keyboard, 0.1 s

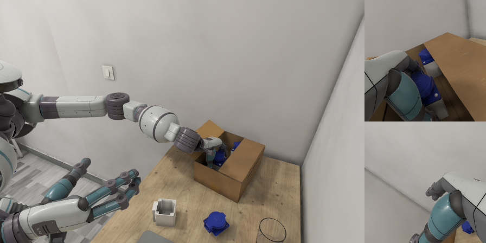R -169 338 344, 42 -4 91, 90 -10 -42, 119, tips 21 -14 152, 30 130 154, 6 130 155. L 168 653 731, 29 96 4, -58 21 -79, 88, tips 22 -5 154, 30 -114 155, 6 -112 155. Camera 715, 0 51 86, 100 -1 0

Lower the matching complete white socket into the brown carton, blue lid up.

L> z16 thumb 0 -2 0
